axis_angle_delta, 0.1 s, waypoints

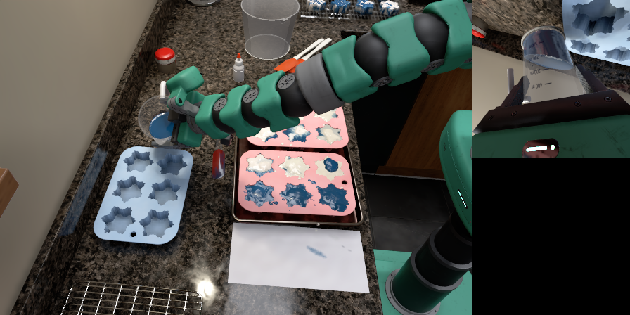R 836 -1 1041, 78 -36 -51, 8 87 -49, 92. Camera 610 618 1656, 6 -65 -76, -100 -10 0

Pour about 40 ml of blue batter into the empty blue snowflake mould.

position: -0.2 1.7 -0.2; rotation: -0.99 -0.12 0.12 5.5; gripper: 8.2
